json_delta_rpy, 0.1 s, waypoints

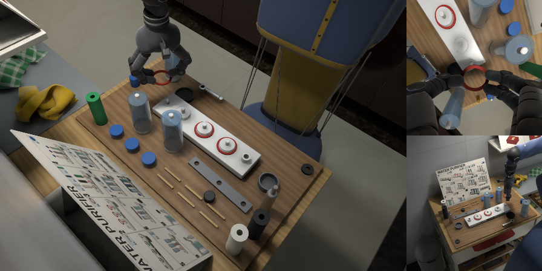R 619 -229 146, 1 0 -100, 80 -60 1, 38, tips 0 -31 159, 15 30 160, -15 29 160. Camera 1069 230 760, -48 -32 -82, -60 80 4

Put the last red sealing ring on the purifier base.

{"arm": {"position": {"x": 3.0, "y": 69.2, "z": -11.4}, "rotation": {"roll": 0.2, "pitch": 0.4, "yaw": 1.5}, "grip": 0.23, "thumb": {"thumb_x": 0.0, "thumb_y": 2.3, "thumb_z": -1.6}, "index": {"index_x": 0.0, "index_y": -1.8, "index_z": -0.5}, "middle": {"middle_x": 0.0, "middle_y": -1.8, "middle_z": -0.5}}}
